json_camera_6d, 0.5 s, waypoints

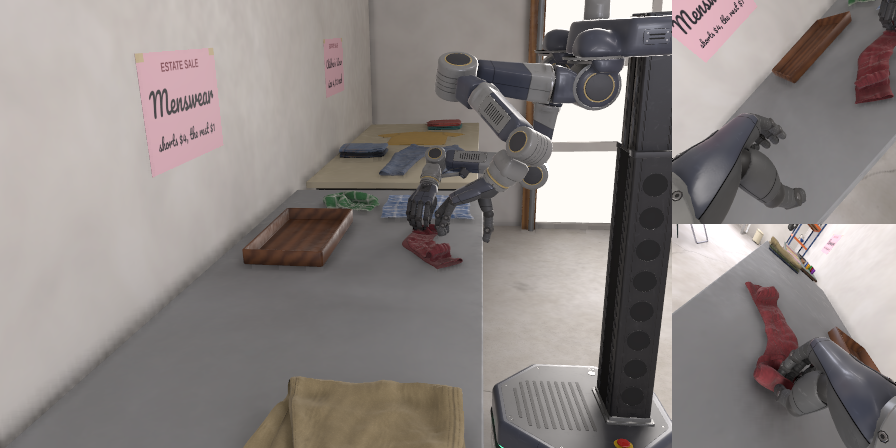R 277 10 1864, -4 99 13, -44 10 -89, 6, tips 15 39 122, 21 60 124, 4 62 124, -13 60 121, -27 61 109. L 282 18 1319, -2 94 34, 87 19 -46, 76, tips 15 -1 124, 21 -93 126, 4 -92 125, -13 -92 122, -27 -91 109. Base. Camera 1357, -5 -95 -30
{"right": {"position": [0.277, 0.010, 1.864], "rotation": [0.897, 0.089, -0.432, -0.440, 0.098, -0.893], "gripper": 0.006, "thumb": [0.015, 0.039, 0.122], "index": [0.021, 0.060, 0.124], "middle": [0.004, 0.062, 0.124], "ring": [-0.013, 0.060, 0.121], "little": [-0.027, 0.061, 0.109]}, "left": {"position": [0.282, 0.018, 1.319], "rotation": [0.500, -0.283, 0.819, 0.866, 0.187, -0.464], "gripper": 0.076, "thumb": [0.015, -0.001, 0.124], "index": [0.021, -0.093, 0.126], "middle": [0.004, -0.092, 0.125], "ring": [-0.013, -0.092, 0.122], "little": [-0.027, -0.091, 0.109]}, "base": [0.000, 0.000, 0.000]}

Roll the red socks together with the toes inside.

{"right": {"position": [0.275, 0.013, 1.861], "rotation": [0.897, 0.085, -0.434, -0.440, 0.096, -0.893], "gripper": 0.000, "thumb": [0.016, 0.046, 0.120], "index": [0.021, 0.056, 0.123], "middle": [0.004, 0.060, 0.124], "ring": [-0.013, 0.057, 0.121], "little": [-0.027, 0.059, 0.109]}, "left": {"position": [0.282, 0.019, 1.319], "rotation": [0.500, -0.283, 0.819, 0.866, 0.187, -0.464], "gripper": 0.076, "thumb": [0.015, -0.001, 0.124], "index": [0.021, -0.093, 0.126], "middle": [0.004, -0.093, 0.125], "ring": [-0.013, -0.093, 0.122], "little": [-0.028, -0.094, 0.107]}, "base": [0.000, 0.000, 0.000]}
